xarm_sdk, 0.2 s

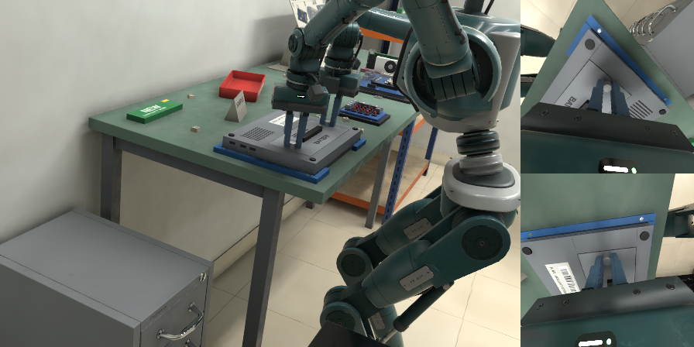R 295 63 53, 1 1 -100, -100 8 0, 14. L 333 268 53, 0 -1 -100, 95 32 -1, 14. Base. Camera 110 1409 461, 22 -89 -39, -95 -29 12
right.set_servo_cartesian([295.2, 63.0, 52.5, -179.7, 0.6, -94.7])
right.set_gripper_position(110)
left.set_servo_cartesian([333.1, 267.7, 53.2, -179.7, 0.4, 108.6])
left.set_gripper_position(111)
base.move(0.0, 0.0, 0.0)

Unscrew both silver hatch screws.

right.set_servo_cartesian([295.8, 61.8, 52.3, -179.8, 0.6, -119.2])
right.set_gripper_position(226)
left.set_servo_cartesian([333.5, 267.7, 54.1, -179.7, 0.4, 84.6])
left.set_gripper_position(227)
base.move(-0.1, 0.1, 0.0)
